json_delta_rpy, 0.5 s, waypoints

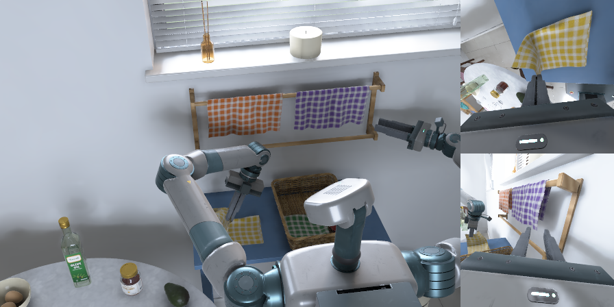R 761 -343 339, 59 81 4, 81 -59 0, 35. L 591 237 121, -19 43 -88, -11 -90 -41, 2. Base. Camera -752 311 1364, 81 -5 -58, -10 -99 -5

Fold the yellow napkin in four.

{"right": {"position": {"x": -0.1, "y": 0.1, "z": 0.0}}, "left": {"position": {"x": -0.7, "y": -50.6, "z": -30.9}, "rotation": {"roll": 17.9, "pitch": 0.0, "yaw": -0.4}, "grip": 0.00}}
